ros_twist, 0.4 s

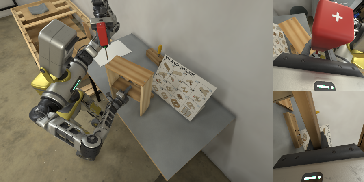R 382 166 175, 31 95 0, 0 0 100, 15. L 248 177 509, 29 -64 -71, -91 -42 0, 42. Base. Camera 596 -438 1001, -16 58 -80, 96 27 0

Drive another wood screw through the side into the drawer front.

right_twist: {linear: {x: 0.000, y: 0.000, z: 0.000}, angular: {x: 0.00, y: 0.00, z: 0.00}}
right_gripper: {position: 0.000}
left_twist: {linear: {x: 0.000, y: 0.001, z: -0.021}, angular: {x: 0.00, y: 0.00, z: 0.00}}
left_gripper: {position: 0.031}
cmd_vel: {linear: {x: 0.000, y: 0.000}, angular: {z: 0.000}}
